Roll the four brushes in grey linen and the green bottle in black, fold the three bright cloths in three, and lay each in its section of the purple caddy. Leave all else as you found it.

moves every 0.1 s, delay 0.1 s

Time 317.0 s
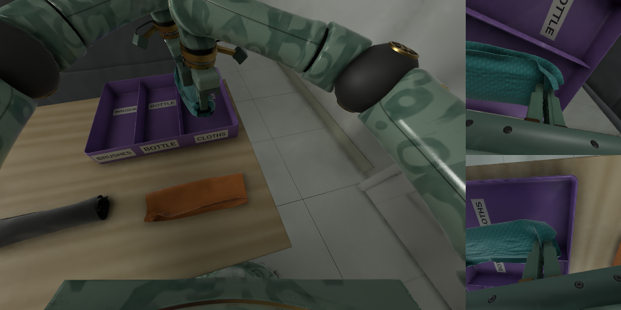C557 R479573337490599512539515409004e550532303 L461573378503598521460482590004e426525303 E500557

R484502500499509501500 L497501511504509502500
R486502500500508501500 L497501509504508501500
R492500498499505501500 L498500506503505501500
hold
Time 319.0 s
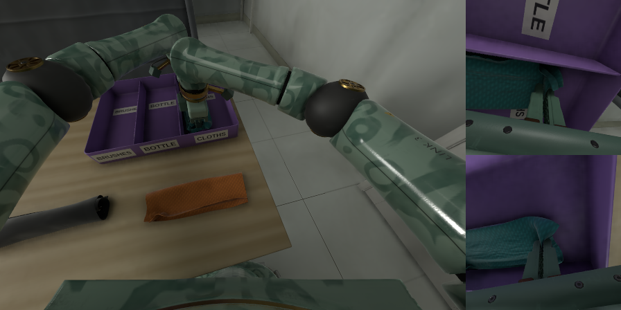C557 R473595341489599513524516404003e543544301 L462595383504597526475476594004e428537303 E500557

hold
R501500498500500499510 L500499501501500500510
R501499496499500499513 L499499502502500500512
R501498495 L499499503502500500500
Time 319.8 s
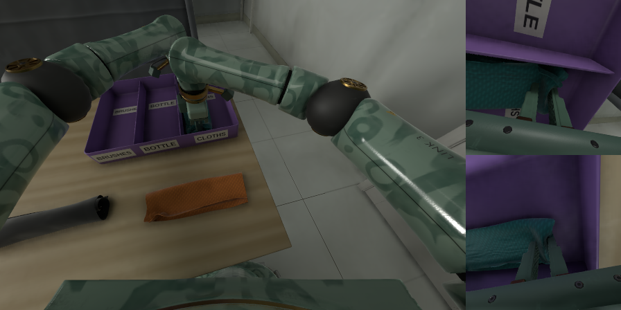C557 R474595339491599511525513404016e543544301 L461594385505595530475472593016e428537303 E500557

R502499493498500498500 L498499506503500500500
R502499492 L498499506503500499500
R502498493498500499500 L498497506504500499500
R501489495 L498489505
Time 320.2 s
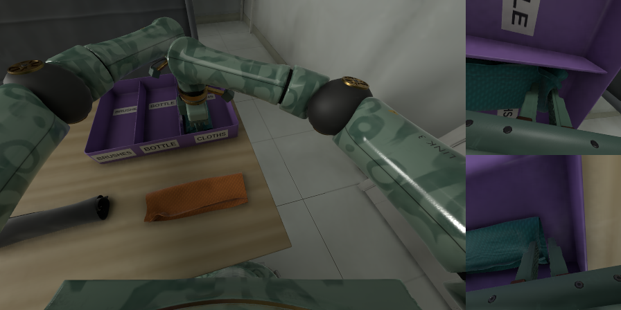C557 R475594335494599508525510404016e543543301 L460594388506593535474467591016e427538303 E500557

R501478497500500500507 L499479502502500500507
R504469497 L499470495499500500500
R506465497500500500514 L497465490497500501506
R506464496 L497463488496500501500
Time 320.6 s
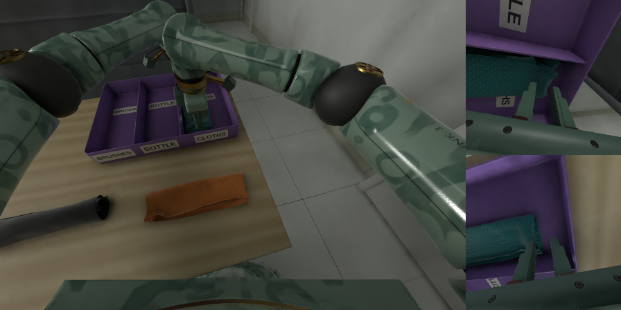C557 R476584335493599508524510404030e545538302 L459585388505594535474467591030e426534303 E500557

R506466496 L497466488495500500500e497478498
R504479498 L499479492e499485499
R502493499 L500491496
hold
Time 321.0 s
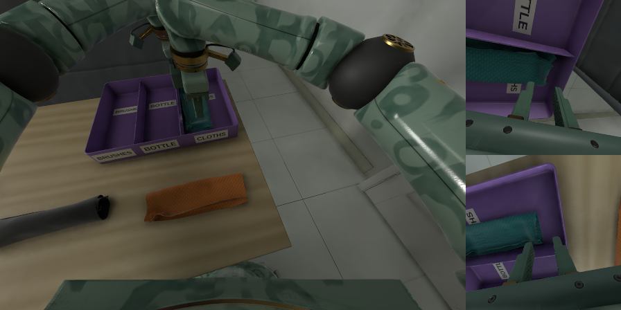C557 R478573334493599508524510403030e547530303 L459573384505595531475472592029e424526303 E500557

hold
L500499499
R500499499
hold
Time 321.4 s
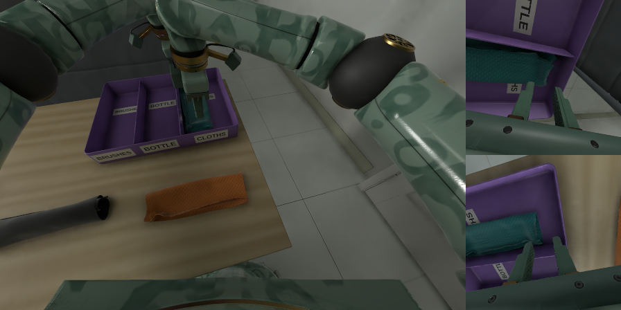C557 R478573334494599508524509403030e547530302 L458573384505595530475472593029e424526303 E500557

L501499499
hold
hold
hold
B500501500
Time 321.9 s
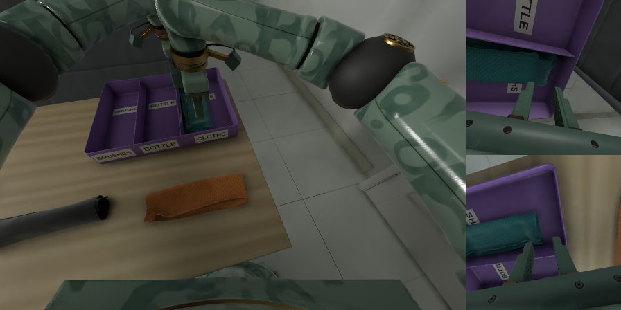C557 R478573334494599508524509403030e547530302 L459573384505595530475472593029e424526303 E500557

B499503501
B498506501
B497510502
B497513502
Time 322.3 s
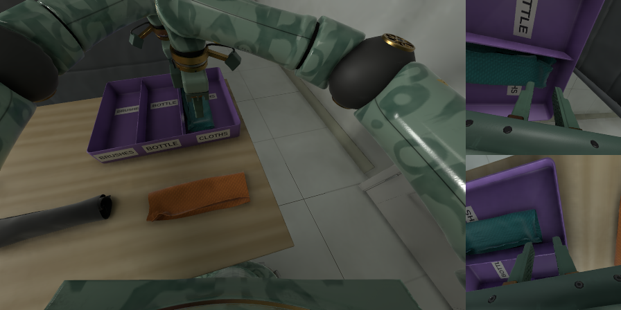C557 R478573334493599508524509403030e547530302 L459573384505595530475472593029e423526302 E500557

L499499499 B496516503
B494520504
B493524504
B493526504
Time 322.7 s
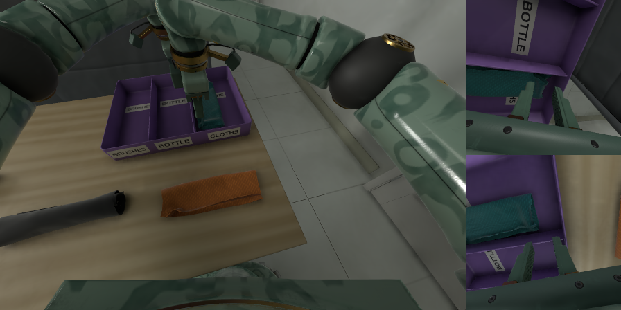C557 R478573334493599508524509403030e547530303 L459573384505595530475472593029e424526303 E500557

B492529505
B491532506
B490535506
B490538507
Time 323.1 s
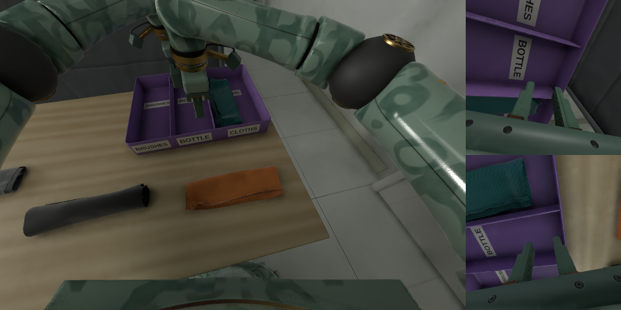C557 R478573334493599508524509403030e549530303 L459573384505595530475472593029e426526303 E500557

B489541507
B488544508
B487546508
B487548508
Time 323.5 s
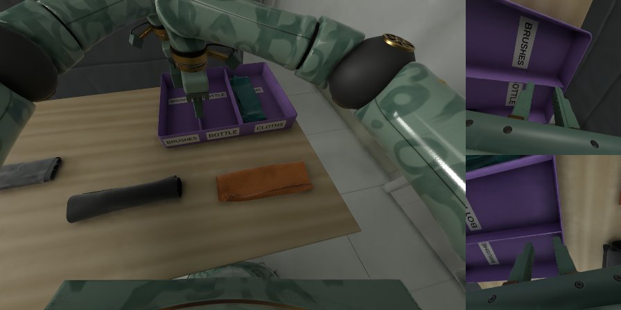C557 R478573334493599508524509403030e547530302 L459573384505595530475472593029e424526302 E500557

B486549509
B485551509
B485554510
B485555510
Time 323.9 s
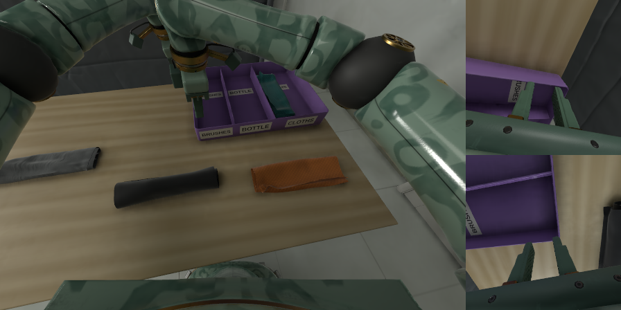C557 R478573334493599508524509403030e547530303 L459573384505595530475472593029e424526303 E500557

B484557510
B484558510
B483560511
B483560511
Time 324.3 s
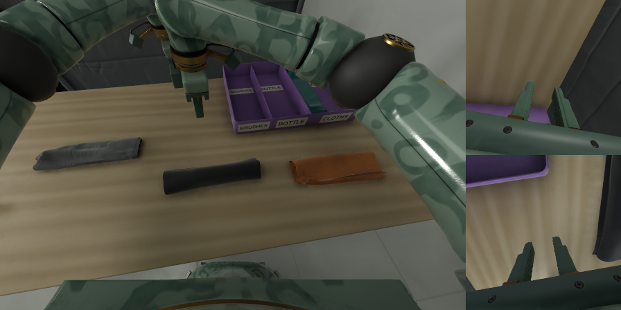C557 R478573334493599508524509403030e547530302 L459573384505595530475472593029e423526302 E500557

B483560511
B483562511
B483562511
B483562511
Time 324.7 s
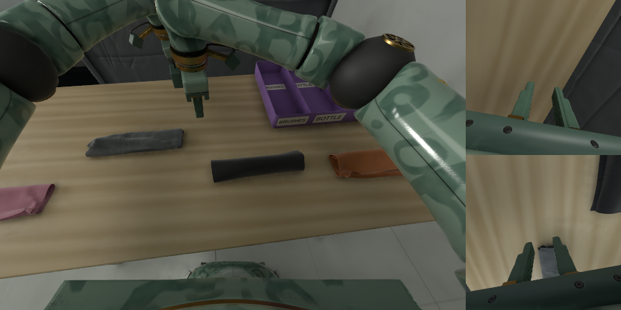C557 R478573334494599508524509403030e547530302 L459573384505595530475472593029e424526302 E500557

B482562511
B482561511
B483560511
B483560510
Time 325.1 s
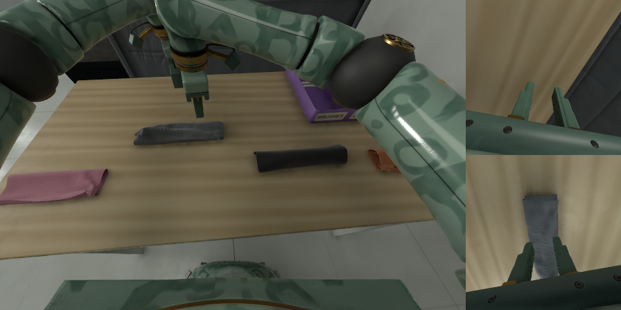C557 R478573334494599508524509403030e551530303 L459573384505595530475472593029e427526304 E500557

B484559510
B484559511
B484558511
B484557510
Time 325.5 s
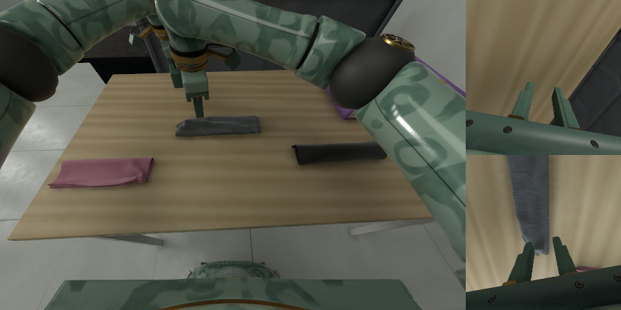C557 R478573334494599508524509403030e547530302 L459573384505595530475472593029e424526302 E500557

B485554509
B485552509
B485551509
B486549509
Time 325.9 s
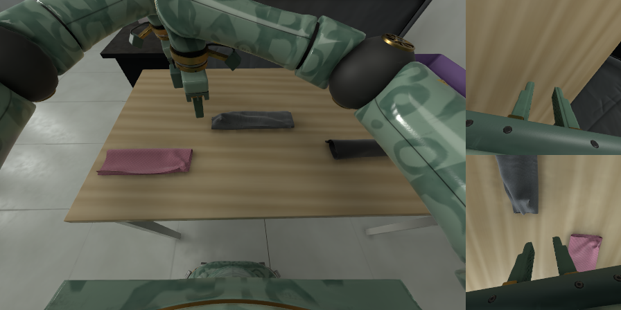C557 R478573334494599508524509403030e550530303 L459573384505595530475472593029e427526303 E500557

B487547509
B488544508
B489542507
B489539507
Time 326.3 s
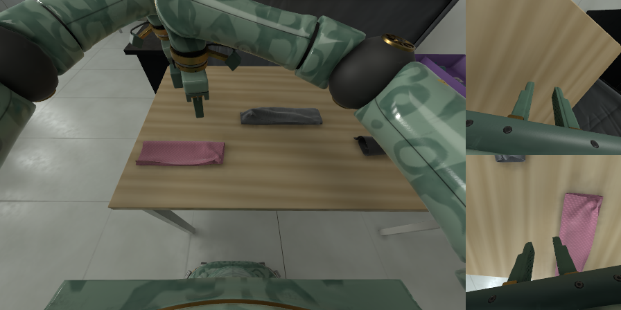C557 R478573334494599508524509403030e550530303 L459573384505595530475472593029e426526303 E500557

B490537506
B491535506
B491531506
B492528505
